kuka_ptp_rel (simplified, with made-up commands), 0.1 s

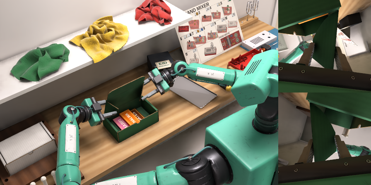R joints 63 21 -62 90 -82 42 -65, 644 115 136, 12 93 -33, -88 -5 -46, 46. L joints 64 62 -63 90 -39 61 -102, 634 272 137, 14 -92 -37, 89 -5 46, 46. Torso joints 576. Base. Camera -438 685 1211, 67 -35 -66, -51 -86 -6

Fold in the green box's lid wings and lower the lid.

R: PTP_REL {A1 -0.95, A2 0.47, A3 -0.25, A4 1.31, A5 -1.95, A6 -1.86, A7 -2.10}
R: GRIP(45.6)
L: PTP_REL {A1 -1.24, A2 0.56, A3 0.75, A4 1.17, A5 -0.45, A6 -1.30, A7 -3.46}
L: GRIP(45.9)
